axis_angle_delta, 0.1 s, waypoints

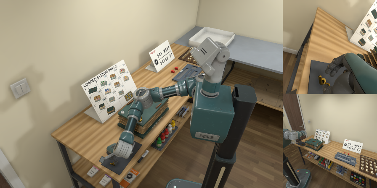R 485 160 48, 0 0 -100, 74 -68 -1, 25, tips 15 26 124, 24 67 126, 6 67 125, -10 40 66, -21 39 60. Base. Camera 157 810 1062, 20 -76 -61, -97 -25 0

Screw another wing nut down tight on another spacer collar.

position: 0.0 0.0 0.0; rotation: 0.06 -0.41 -0.91 0.8; thumb: 0.0 0.0 0.0; middle: 0.0 0.0 0.0; ring: 0.0 0.0 -0.1; little: 0.1 0.0 -0.1
base: 0.0 0.0 0.0
